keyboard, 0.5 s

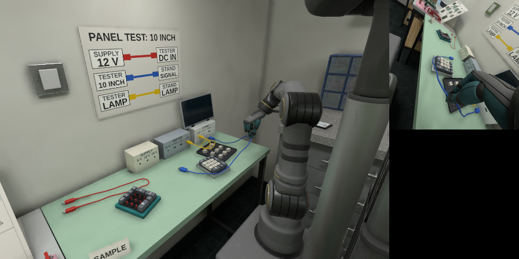R 232 367 785, 0 100 0, -100 0 -6, 0, tips 13 36 105, 15 42 105, 5 38 52. Base. Camera 481, -1 39 92, 100 2 0

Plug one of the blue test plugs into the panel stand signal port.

> d2 f51 s2
